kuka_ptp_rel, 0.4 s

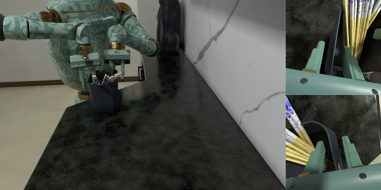R joints 114 60 -109 133 103 -104 150, 433 -280 114, 31 -20 -93, -67 -74 -7, 32. L joints 65 -2 -66 102 63 -102 75, 465 -161 118, 46 -49 -74, -67 -74 7, 32. Torso joints 297. Camera 1235 -818 479, -63 66 -40, 73 68 -3

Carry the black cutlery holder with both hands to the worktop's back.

R: PTP_REL {A1 -0.14, A2 0.16, A3 0.01, A4 0.27, A5 -0.55, A6 0.12, A7 0.21}
R: GRIP(16.9)
L: PTP_REL {A1 0.00, A2 0.02, A3 0.04, A4 -0.03, A5 0.05, A6 0.02, A7 -0.04}
L: GRIP(20.3)
